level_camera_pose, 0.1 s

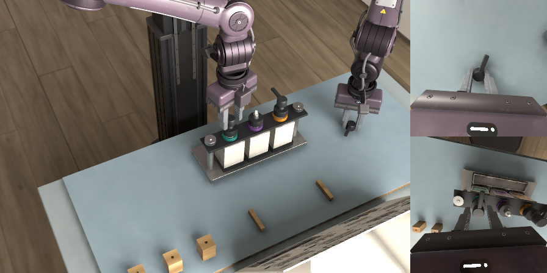R 54 906 866, 0 100 0, 75 0 66, 35. L 383 1057 990, 1 100 0, -97 1 24, 24. Base. Camera 1933, 0 74 67, 100 1 0
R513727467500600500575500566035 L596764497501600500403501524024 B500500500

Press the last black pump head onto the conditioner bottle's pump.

L596764497501600500403501524011
